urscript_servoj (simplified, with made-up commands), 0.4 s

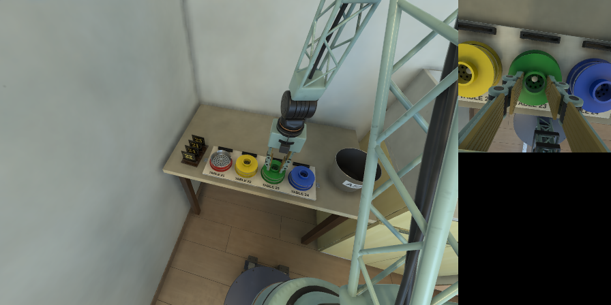R joints -16 35 135 0 11 15, 548 146 78, 0 0 -100, 0 -100 0, 43. Torso joints 155. Base. Camera 53 230 758, 60 16 -79, 26 -97 0
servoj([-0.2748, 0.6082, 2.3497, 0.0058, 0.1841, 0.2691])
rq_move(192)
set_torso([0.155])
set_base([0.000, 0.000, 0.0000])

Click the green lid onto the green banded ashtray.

servoj([-0.2748, 0.6114, 2.3497, 0.0050, 0.1813, 0.2612])
rq_move(170)
